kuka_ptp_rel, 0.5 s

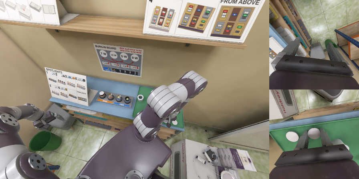R joints 99 20 61 100 -28 0 -18, 23 -433 21, 0 1 -100, 80 60 1, 42. L joints 5 44 19 74 0 43 -5, 536 228 130, 0 0 -100, 0 100 0, 94. Torso joints 751. Base. Head -42 53. Camera -4 -51 819, 45 -41 -80, -67 -74 0

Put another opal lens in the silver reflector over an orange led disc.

R: PTP_REL {A1 -0.89, A2 -0.56, A3 -7.28, A4 7.80, A5 0.32, A6 0.02, A7 0.57}
R: GRIP(36.4)
